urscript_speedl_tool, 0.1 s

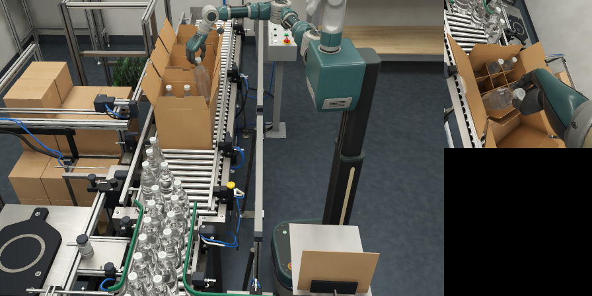R -139 1042 1860, 7 98 16, -81 15 -57, 16, tips 13 34 123, 22 67 125, 4 65 125, -13 61 122, -28 62 109. Base. Camera 1436, -2 65 76, 100 3 0

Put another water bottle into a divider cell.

speedl(in_tool([-0.011, -0.001, 0.026, 0.00, 0.00, 0.00]), a=5)
rq_move(251)
set_thumb([0.000, 0.000, 0.000])
set_index([0.000, 0.000, 0.000])
set_middle([0.000, 0.000, 0.000])
set_ring([0.000, 0.000, 0.000])
set_little([0.000, 0.000, 0.000])
set_base([0.000, 0.000, 0.00])
